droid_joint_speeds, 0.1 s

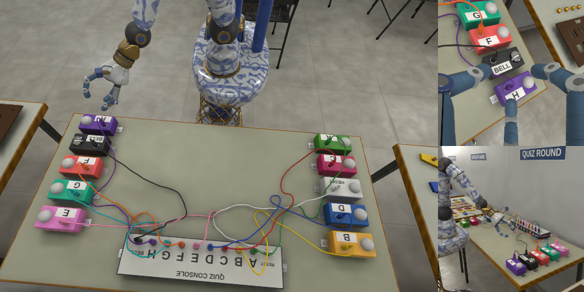R joints 85 11 34 135 11 -13 74, 367 -389 224, 49 -57 -66, -76 -65 -1, 57, tips 0 -36 146, 31 18 146, -31 18 147. Torso joints 526. Base. Camera 857 23 844, -49 -1 -87, -7 100 3

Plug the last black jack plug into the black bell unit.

done
